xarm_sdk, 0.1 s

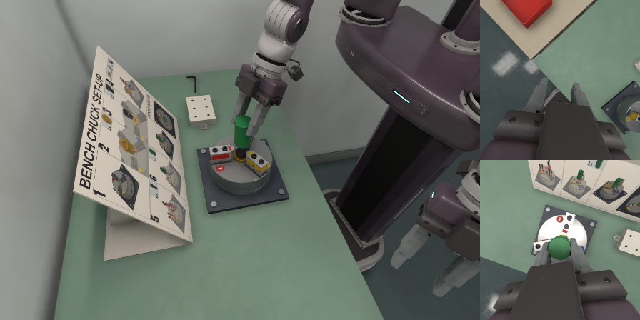R 436 -52 183, 37 14 -92, 34 -94 0, 39. L 336 348 230, 31 17 -94, 49 -87 0, 48. Base. Camera 633 372 624, -26 -58 -77, -93 37 4
right.set_servo_cartesian([435.6, -51.5, 183.0, -179.9, -23.5, 19.9])
right.set_gripper_position(353)
left.set_servo_cartesian([336.4, 347.8, 229.7, 179.7, -20.4, 29.6])
left.set_gripper_position(433)
base.move(0.0, 0.0, 0.0)

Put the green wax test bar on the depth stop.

right.set_servo_cartesian([434.6, -51.7, 181.5, -180.0, -23.5, 19.9])
right.set_gripper_position(293)
left.set_servo_cartesian([336.7, 348.0, 229.4, 179.7, -20.4, 29.6])
